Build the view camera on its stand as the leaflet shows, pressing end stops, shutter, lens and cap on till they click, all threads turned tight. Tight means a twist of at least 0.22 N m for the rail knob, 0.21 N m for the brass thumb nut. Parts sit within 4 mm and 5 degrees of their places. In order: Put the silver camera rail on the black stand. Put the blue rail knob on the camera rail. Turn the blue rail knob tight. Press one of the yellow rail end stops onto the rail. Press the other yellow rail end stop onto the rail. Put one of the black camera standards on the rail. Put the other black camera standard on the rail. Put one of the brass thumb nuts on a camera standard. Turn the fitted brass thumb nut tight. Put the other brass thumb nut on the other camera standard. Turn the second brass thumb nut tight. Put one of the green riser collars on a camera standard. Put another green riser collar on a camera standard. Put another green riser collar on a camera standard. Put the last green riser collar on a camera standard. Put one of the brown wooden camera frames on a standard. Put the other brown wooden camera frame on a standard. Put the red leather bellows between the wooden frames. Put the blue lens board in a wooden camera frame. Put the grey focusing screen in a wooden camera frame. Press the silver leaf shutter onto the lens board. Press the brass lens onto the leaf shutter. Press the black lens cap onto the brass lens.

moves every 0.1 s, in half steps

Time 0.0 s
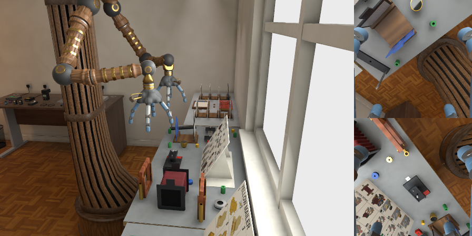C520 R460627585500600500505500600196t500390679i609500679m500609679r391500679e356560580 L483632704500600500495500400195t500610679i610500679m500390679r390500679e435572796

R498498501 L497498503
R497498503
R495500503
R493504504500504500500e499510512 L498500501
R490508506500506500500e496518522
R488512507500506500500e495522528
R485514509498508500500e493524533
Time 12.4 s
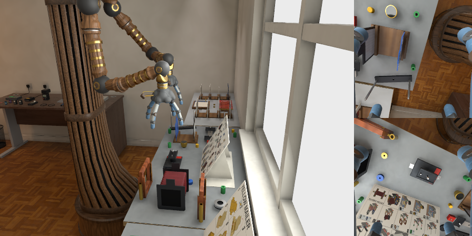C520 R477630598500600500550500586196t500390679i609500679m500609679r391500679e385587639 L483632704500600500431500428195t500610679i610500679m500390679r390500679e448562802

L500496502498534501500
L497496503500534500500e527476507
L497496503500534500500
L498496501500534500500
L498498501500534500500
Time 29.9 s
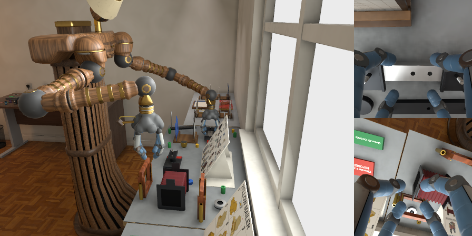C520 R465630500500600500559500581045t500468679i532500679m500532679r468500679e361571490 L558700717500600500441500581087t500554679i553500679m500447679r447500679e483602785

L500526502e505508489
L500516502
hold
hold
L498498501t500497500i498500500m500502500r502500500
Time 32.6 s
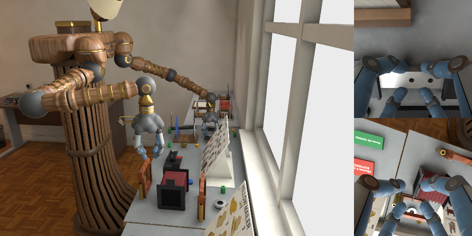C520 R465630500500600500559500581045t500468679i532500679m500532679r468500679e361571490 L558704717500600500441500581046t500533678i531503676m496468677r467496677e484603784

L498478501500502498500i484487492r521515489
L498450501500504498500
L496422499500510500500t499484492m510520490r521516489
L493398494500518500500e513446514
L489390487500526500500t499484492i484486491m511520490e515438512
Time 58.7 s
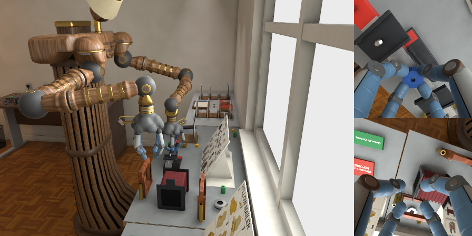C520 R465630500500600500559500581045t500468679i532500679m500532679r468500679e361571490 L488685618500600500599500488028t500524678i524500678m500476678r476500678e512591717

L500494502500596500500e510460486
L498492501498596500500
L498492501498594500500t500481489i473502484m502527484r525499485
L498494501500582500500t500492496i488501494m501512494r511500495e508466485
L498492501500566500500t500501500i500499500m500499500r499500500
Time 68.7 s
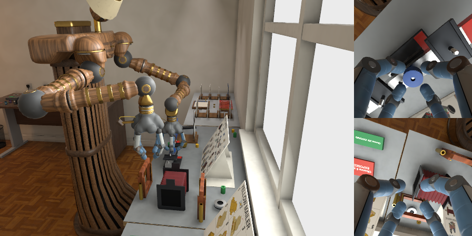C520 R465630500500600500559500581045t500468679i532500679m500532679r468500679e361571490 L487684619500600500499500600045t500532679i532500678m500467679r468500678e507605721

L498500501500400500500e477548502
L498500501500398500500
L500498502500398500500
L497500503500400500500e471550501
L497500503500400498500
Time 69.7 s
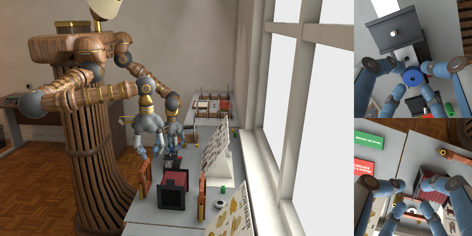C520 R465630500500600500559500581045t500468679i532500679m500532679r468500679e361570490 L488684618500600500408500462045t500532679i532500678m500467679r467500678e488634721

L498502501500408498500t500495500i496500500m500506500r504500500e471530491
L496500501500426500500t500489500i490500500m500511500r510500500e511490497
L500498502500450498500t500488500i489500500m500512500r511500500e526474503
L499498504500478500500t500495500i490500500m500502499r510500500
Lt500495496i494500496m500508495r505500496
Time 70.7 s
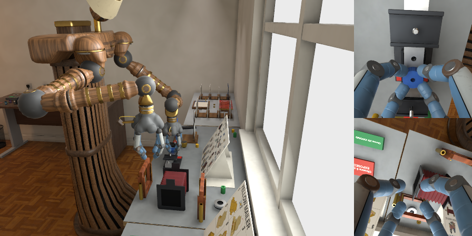C520 R465630500500600500559500581045t500468679i532500679m500532679r468500679e361570490 L487685618500600500415500447029t500524678i524499678m498475678r476501677e490632721

L497496503498604500500i470502481r529498482
L497496503500606500500m503532480e543440501
L497496503500606500500
L497496503500604500500e538438495
L497496503500604502500
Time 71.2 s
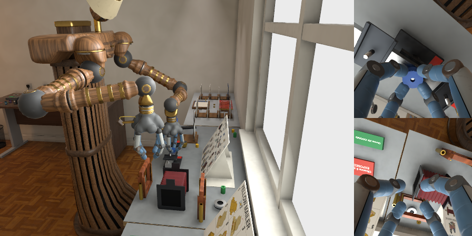C520 R465630500500600500559500581045t500468679i532500679m500532679r468500679e361570490 L487685618501600500409501542029t500524678i524499678m499475678r476501677e501616722

L498496501500604502500
L498496501500602500500e527446490
L497496503500598500500i470503481m504532480r529498482
L497496503500598500500
L498496501502598500500e520452487
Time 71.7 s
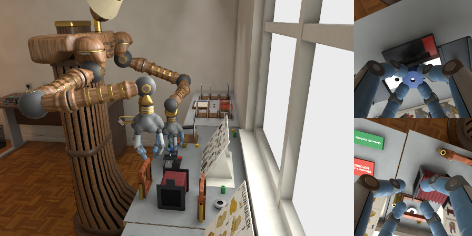C520 R465630500500600500559500581045t500468679i532500679m500532679r468500679e361570490 L488685618501600500482501598029t500524678i524499678m499475678r476501677e508603721

L498496501502598500500
L497496503500598500500e516452486
L497496503500600500500
L497496503500600500500
L497496503500598500500i470504481m505532480r529497482e511458480
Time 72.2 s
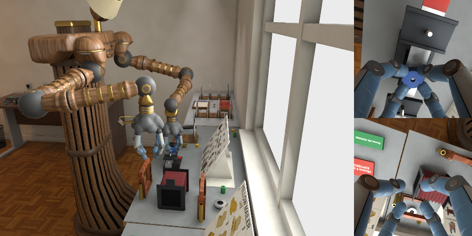C520 R465630500500600500559500581045t500468679i532500679m500532679r468500679e361570490 L488685618500600499570500572029t500524678i524499678m499475678r476501677e512590717

L497496503500598500500
L497496503502598500500
L497496503502598500500e507462479
L495496503500598500500
L497496503500598500500e506464485
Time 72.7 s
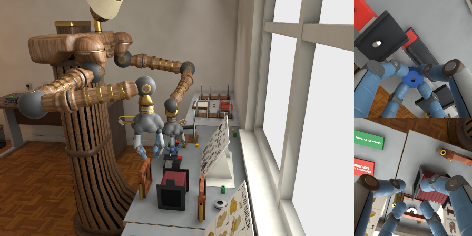C520 R465630500500600500559500581045t500468679i532500679m500532679r468500679e361570490 L488685618500600500599500486029t500524678i524500678m499476678r476501677e514580713

L497496503500598500500
L497496503500596500500
L497496503500594500500e503470482
L497496503500594500500
L497496503500588500500t500487493i482502490m503518490r517498491
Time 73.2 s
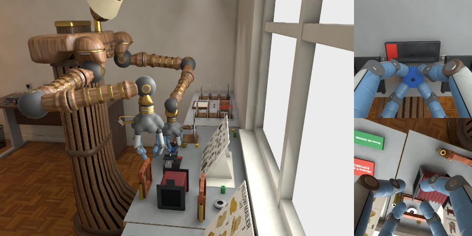C520 R465630500500600500559500581045t500468679i532500679m500532679r468500679e361570490 L488685618500600500550500413029t500524678i525500678m499476678r476501677e515571709

L497496503500574500500t500499499i498500499m500502499r502500499e501480488
L497496503498554500500t500501500i501500500m500499500r499500500
L497496503498526500500t500501500i501500500m500499500r499500500
Lt500501500i501500500m500498500r498499500
Lt500502499i501500499
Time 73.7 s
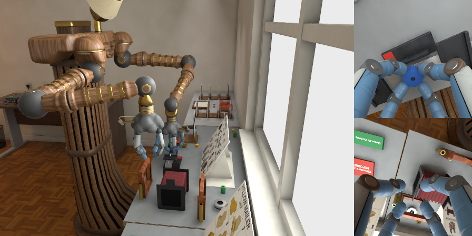C520 R465630500500600500559500581045t500468679i532500679m500532679r468500679e361570490 L487685619500600499519500402035t500528679i528500679m499473678r474501678e515568708

Lt500504499i504500499m500495500r495500500
Lt500505500i505500500m500495500r495500501
hold
L502498500i502500501m501497501r497500501
hold
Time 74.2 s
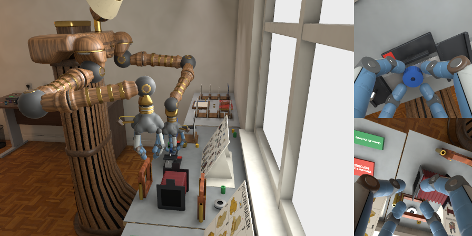C520 R465630500500600500559500581045t500468679i532500679m500532679r468500679e361570490 L488685618500600499520500402045t500533678i533500679m500468679r468501679e515568708

hold
L498498501
hold
L498498501500496498500
L497498503500462500500e499504496
L499496504500424500500
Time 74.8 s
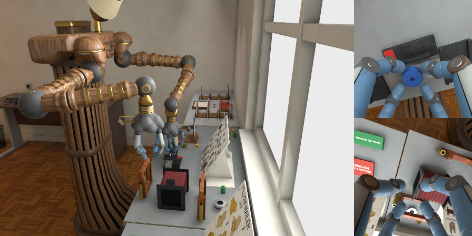C520 R465630500500600500559500581045t500468679i532500679m500532679r468500679e361571490 L488685618500600500539500408046t500533678i533500679m500467679r468501679e515568708

L500496502500408500500
L500498502500404500500
L498500501500404500500e497530505
L497500503500404500500
L498498501500404500500e496532509
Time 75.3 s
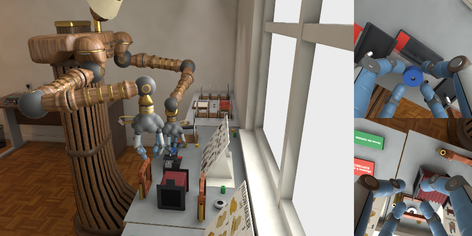C520 R465630500500600500559500581045t500468679i532500679m500532679r468500679e361570490 L488685618500600500597500475046t500533678i533500679m500467679r468501679e515576712

L500498502500404500500
L500500502500404500500e494532507
L498500501500402500500
L498500501500402500500
L498498501500404500500e492534506
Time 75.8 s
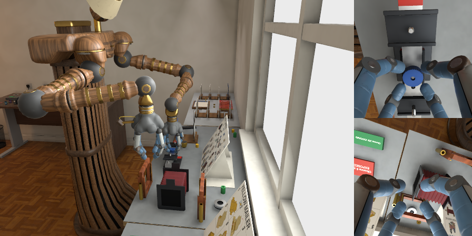C520 R465630500500600500559500581045t500468679i532500679m500532679r468500679e361570490 L488685618499600500577501563046t500533678i533500679m500467679r468501679e513586716

L499498504500404498500
L500498502500404498500
L498500501500404500500e488540507
L498500501500404500500
L497500503500404500500e486542507
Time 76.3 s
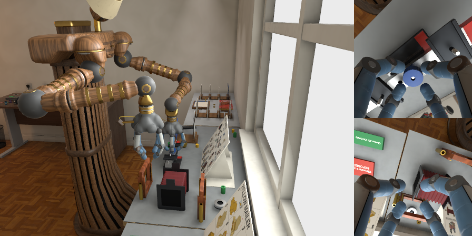C520 R465630500500600500559500581045t500468679i532500679m500532679r468500679e361570490 L488685618500600500496500600046t500533678i533500679m500467679r468501679e510597719

L500498502498402500500
L500498502500400500500e482546508
L497500503500398500500
L498502501500398500500e477550502
L498502501500400498500
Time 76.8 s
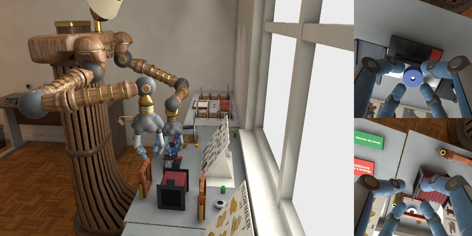C520 R465630500500600500559500581045t500468679i532500679m500532679r468500679e361571490 L488685618500600500415500553046t500533678i533500679m500467679r468501679e504610721

L498500501500404498500t500498501i497500500m500504500r503499500e473548499
L498500501500418500500t500492501i491500500m500510500r509499500
L500500502498438500500t500489500i488500500m500513500r512500500
L499500504499466498500t500493499i494500499m500505499r506500499e492514498
L497498503500490498500t500494496i491500495m500510494r510500495
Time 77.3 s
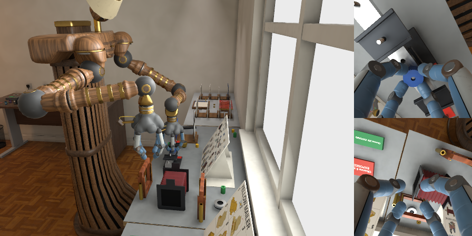C520 R465630500500600500559500581045t500468679i532500679m500532679r468500679e361570490 L488685618500600500400500499031t500526680i526500680m501475680r475499680e498620722

L498500501t500485491i479500487m498522486r522501487
Lt500484491i477500486m498525485r523501486
L498496501500510500500m498523487
L498496501500548500500i479499488
L498496501500584500500i479500488e528454497
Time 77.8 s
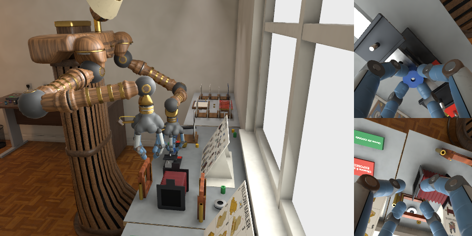C520 R465630500500600500559500581045t500468679i532500679m500532679r468500679e361570490 L488685618500600500403500523029t500524678i524500678m500476678r476500678e500618722

L500496502498600500500t500484491i477500487m499524486r524501486
L500496502500602500500t500482489i474500484m499528483r527501483e529446493
L500496502500600500500t500480488i471500482m499530481r530501481
L500496502500600500500t500479488i470500481m499532480r531501480e523448489
L500496502500602500500
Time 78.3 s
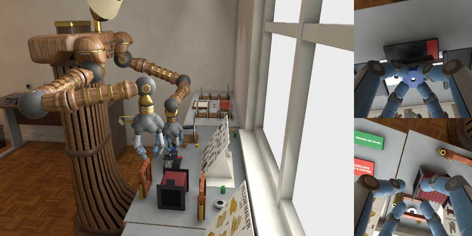C520 R465630500500600500559500581045t500468679i532500679m500532679r468500679e361570490 L488685618501600500464500593028t500524678i524500677m501477678r476500678e507604720

L500496502500602500500e520450487
L500496502500598500500
L500496502500596500500e514456485
L500496502500596500500
L500496502500596500500e512458485
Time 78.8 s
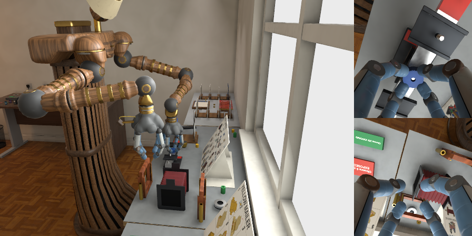C520 R465630500500600500559500581045t500468679i532500679m500532679r468500679e361570490 L488685618500600500554500584028t500524678i524500677m501477678r476500678e512591717

L500496502500596500500
L500494502500594500500
L500496502500584500500e506466483
L500496502500570500500
L500496502500556500500
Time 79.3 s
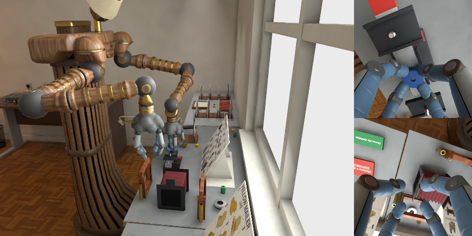C520 R465630500500600500559500581045t500468679i532500679m500532679r468500679e361570490 L488685618500600500598500521028t500524678i524500677m500477678r476500678e514582714

L500496502498548500500
L500496502498546500500e503480488
L500496502500546500500
L500494502500546498500
L500496502500544498500
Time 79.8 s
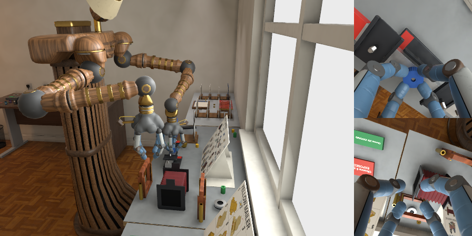C520 R465630500500600500559500581045t500468679i532500679m500532679r468500679e361571490 L488686618500600500597500477028t500524678i523499677m499476678r476500678e515577712

L500496502500544500500
L500496500500546500500i471502482r532499480
L498496500500536500500
L498496500500524500500i472504482m502532480e501490490
L498496500498518500500
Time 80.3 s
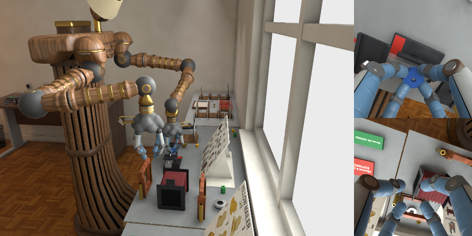C520 R465630500500600500559500581045t500468679i532500679m500532679r468500679e361571490 L488686619500600500585500448028t500524678i523498677m497476678r475502678e515575711

L498498501500496500500i472505482m504532479r532496479
hold
hold
hold
hold
L498498501500510500500
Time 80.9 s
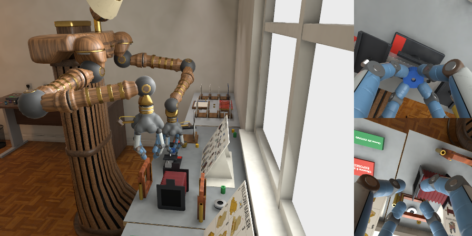C520 R465630500500600500559500581045t500468679i532500679m500532679r468500679e361571490 L488686619500600500587500451028t500524678i523499677m499477678r475501678e515575711

L498498501500520500500
Li472506482m504531480r532496479
L498498501500506500500
hold
Li472507482r532494479
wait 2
Lt500489494i485504492m503517491r518497491
L498498501500502500500t500501500i499500500m500501500r501500500
Li501500500m500499500r499500500
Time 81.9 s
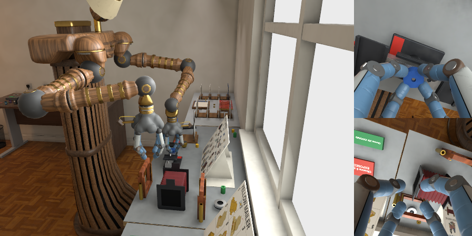C520 R465630500500600500559500581045t500468679i532500679m500532679r468500679e361570490 L488685619499600500583501445031t500526678i524498678m498475679r474502679e515574711

Lt500501500i501500500m500499500r499500500
L500500502t500501499i501500499m500498499r498500499
Lt500502499i502501499m500498499r498500499
Lt500506500i506502500m501493500r494499500
Lt500505501i507502501
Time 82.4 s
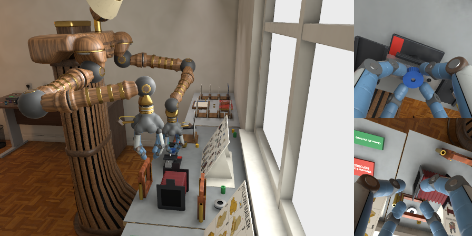C520 R465630500500600500559500581045t500468679i532500679m500532679r468500679e361571490 L488686618499600500583501444041t500531678i529499678m498470678r470501678e515574711

Li505501501m502495501r496499501
L497484503
L497460503
L502448507r500499500
L509452513500502500500
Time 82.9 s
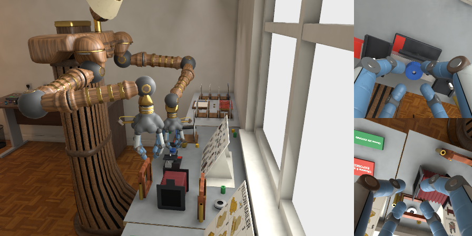C520 R465630500500600500559500581045t500468679i532500679m500532679r468500679e361570490 L488677619500600500583500444046t500532679i532500678m500467679r467500679e516571713

L520466528501506502500t500496500i496500500m500505500r504500500
L537480549501508502500t500495498i493500497m500508497r508500497e503474546
L552492569503510503500t500499500i499500500m500502500r502500500e501478562
L562500580503510503500t500498499i497500499m500504498r504500498e498484574
L565506585503510503500t500490496i486500494m500515493r515500493e495488577
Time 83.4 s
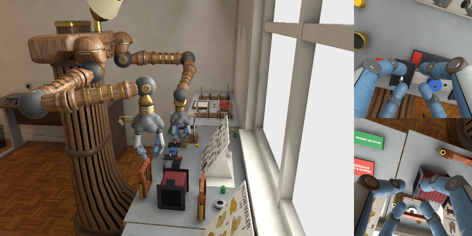C520 R465630500500600500559500581045t500468679i532500679m500532679r468500679e361571490 L501674635497600502578503437036t500528678i528500677m500473677r473500677e516564728

L564510587503510503500t500501500i501500500m500501500r501500500e491494574
L565514585503510503500t500494497i490500496m500510496r510500496e489496565
L567518583503510503500t500505504i508500505m500491505r491500505e488496563
L565522583501510502500t500497499i496500499m500503499r503500499e487500559
L563526584501510502500t500491496i488500494m500512494r512500494
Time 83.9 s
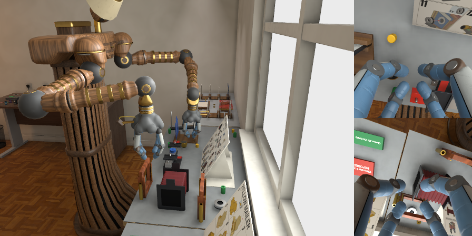C520 R465631500500600500559500581045t500468679i532500679m500532679r468500679e361571490 L519680659494600505571507430026t500524677i522500676m500478676r478500676e512563747

L558528579503510503500t500503501i505500502m500495502r495500502
L553534567503510503500
L537542549502508500500m500487506r487500506e496518509
L518540525
L504530507500502498500
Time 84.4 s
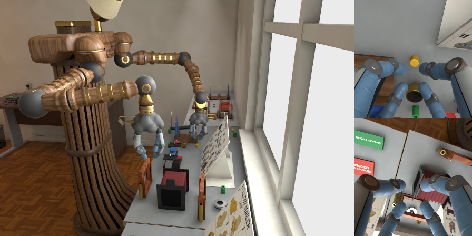C520 R465630500500600500559500581045t500468679i532500679m500532679r468500679e361570490 L530690672492599507566510425036t500528679i528500679m500472679r472500679e510567755

hold
L498500501
hold
L497498503500500500500
L500512502500502500500
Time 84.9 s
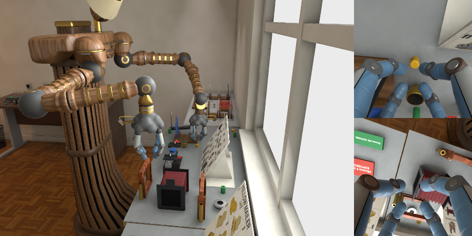C520 R465630500500600500559500581045t500468679i532500679m500532679r468500679e361571490 L530691672493600507565510425037t500529679i528500679m500472679r472500679e510569754

L498536500500504498500
L496548501
L500542502
L500534502498500500500
L498530501e501518490
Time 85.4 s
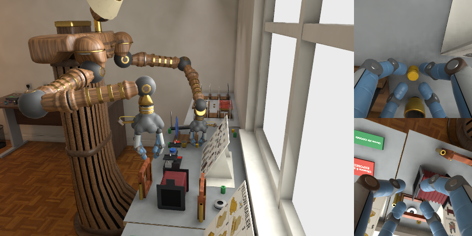C520 R465630500500600500559500581045t500468679i532500679m500532679r468500679e361571490 L530702671493600507564510424037t500529679i528500679m500472679r472500679e510576752

L497524503
hold
hold
Lt500498500i498500500m500503500r502500500
Lt500495500i496500500m500505500r505500500
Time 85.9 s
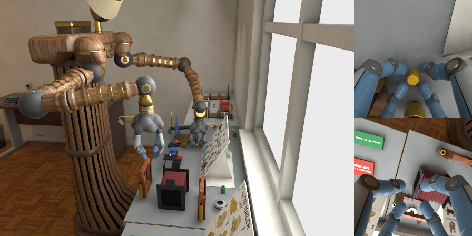C520 R465630500500600500559500581045t500468679i532500679m500532679r468500679e361571490 L530705671494600507564509424035t500528679i528500679m500473679r473500679e510578751

Li495500500m500505500
Lt500495500i495500500m500505500r505500500
Lt500495500i495500500m500505500r505500500
Li495500500m500505500r505500500
Lt500495500i495500500m500506500r505500500
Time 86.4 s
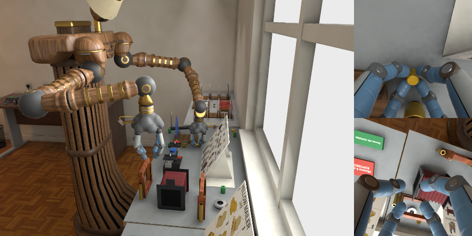C520 R465630500500600500559500581045t500468679i532500679m500532679r468500679e361571490 L530704671494600507564509424020t500520679i521500679m500480679r480500679e510578751

Lt500495500i495500500m500506500r505500500
Lt500499500i499500499m500502499r501500499
Lt500493495i488500493m500513492r512500493
Lt500485491i478500486m500523485r522500486
Lt500480487i471500481m500530480r529500481
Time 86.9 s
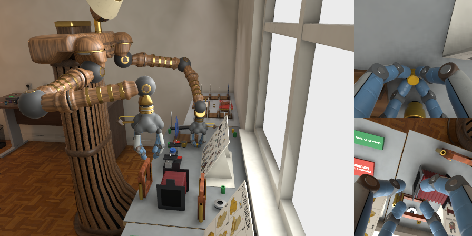C520 R465630500500600500559500581045t500468679i532500679m500532679r468500679e361571490 L530705671494600507564509424016t500518679i518500678m499483679r483501678e510578751

Lm501528481r527499482
Li473501483m501528482
hold
hold
L498476500
L497454497500502500500
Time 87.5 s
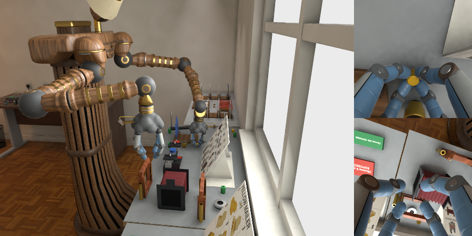C520 R465630500500600500559500581045t500468679i532500679m500532679r468500679e361571490 L530703671494600507564509424015t500518678i518499678m499483678r483501678e510576752

L488448482
L476452465500504500500
L467452444e514474460
L459454427500504500500e516480444
L456456421500506500500e515488440
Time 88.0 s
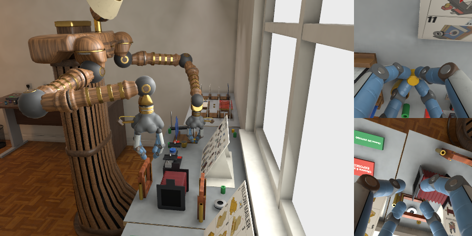C520 R465630500500600500559500581045t500468679i532500679m500532679r468500679e361570490 L523689659495600507562509422015t500518678i518499678m499483678r483501678e512569745

L453462418498506500500e514490436
L451466417498504500500e513494427
L451468417500504500500e511496426
L451472417500504500500e508500420
L452474415498504500500e505500423
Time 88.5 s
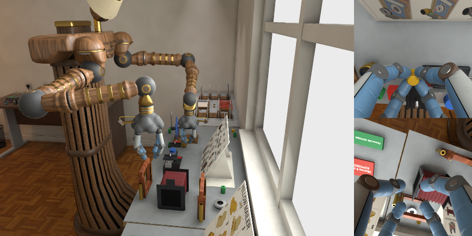C520 R465630500500600500559500581045t500468679i532500679m500532679r468500679e361571490 L510680636495600507558508419015t500518678i518499678m499483678r483501678e516567726

L452472413498504500500e502500420
L450476415498504500500e499504417
L450478415498504500500e495502414
L450480413498506500500e491502413
L450482413i473502483m502528482e487504408
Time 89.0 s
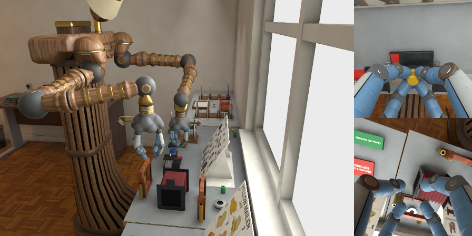C520 R465630500500600500559500581045t500468679i532500679m500532679r468500679e361571490 L497674611496600506554507416015t500518678i518499678m500483678r483500678e515566703

L450484415498504500500e482510409
L450490415498506500500e478514410
L450496415498506500500e474512409
L455508426498504500500e472516416
L465518442498504500500
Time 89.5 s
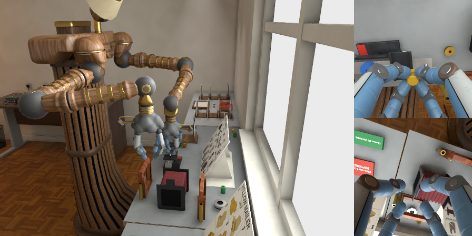C520 R465630500500600500559500581045t500468679i532500679m500532679r468500679e361571490 L484673587496600507551507414015t500518678i518500678m500483678r483500678e509569679

L479526468
L490530489498502500500
L498518500
hold
L499500504
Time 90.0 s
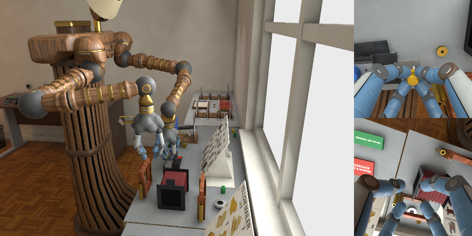C520 R465630500500600500559500581045t500468679i532500679m500532679r468500679e362570490 L482679582497600506549507413015t500518678i518500678m500483678r483500678e506573674

Lr526499484
hold
hold
hold
L498500501
L498504501
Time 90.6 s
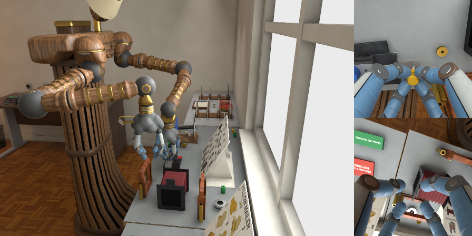C520 R465630500500600500559500581045t500468679i532500679m500532679r468500679e361570490 L482679582497600506549507413015t500518678i518500678m500483678r483500678e507573675

L499508504
L499508504
L500508502
L498510501
L497510503
